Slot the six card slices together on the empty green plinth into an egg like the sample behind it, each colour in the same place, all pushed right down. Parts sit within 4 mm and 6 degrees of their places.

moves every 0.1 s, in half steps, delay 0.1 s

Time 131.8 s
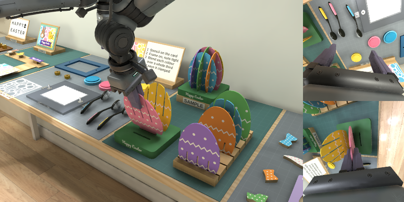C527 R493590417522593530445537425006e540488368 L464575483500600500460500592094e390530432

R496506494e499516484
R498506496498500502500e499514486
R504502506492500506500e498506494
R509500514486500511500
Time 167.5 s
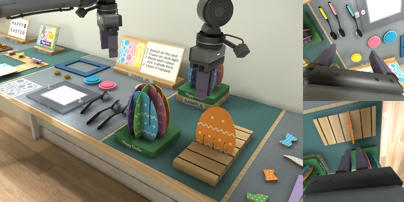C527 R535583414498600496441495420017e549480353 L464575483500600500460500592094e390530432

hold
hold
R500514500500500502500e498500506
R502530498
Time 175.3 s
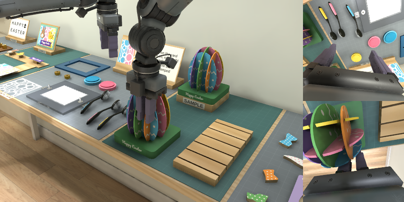C527 R498598411500600500581500441017e542484370 L464575483500600500460500592094e390530432

R502456500
R500430500
R500410500e518440503
R502400500
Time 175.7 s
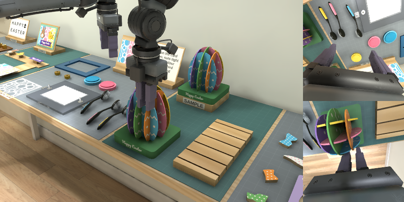C527 R498583411500600500581501441017e545474369 L464575483500600500460500592094e390530432

R502400500500500500540
R500410498500500500540
R500422500498500500540
R500442500498500500540
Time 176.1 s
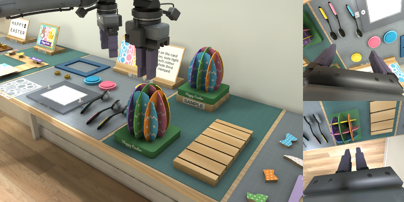C527 R498563410500600500581500441017e548461368 L464575483500600500460500592094e390530432

R500462500500500500540
R498482500500500502532
hold
hold
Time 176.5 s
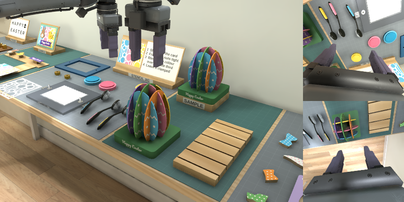C527 R498558410499600500581501441060e549458367 L464575483500600500460500592094e390530432

hold
hold
hold
hold
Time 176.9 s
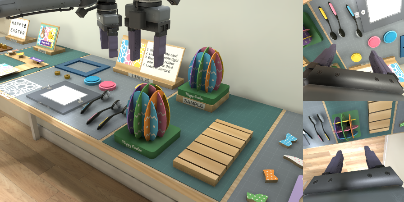C527 R498558411499600500581501441060e549458367 L464575483500600500460500592094e390530432

hold
hold
hold
hold
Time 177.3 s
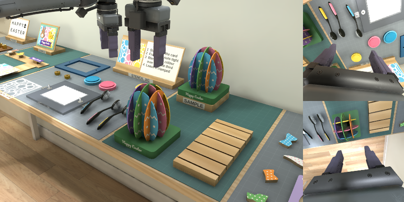C527 R498558411499600500581501441060e549458367 L464575483500600500460500592094e390530432

done
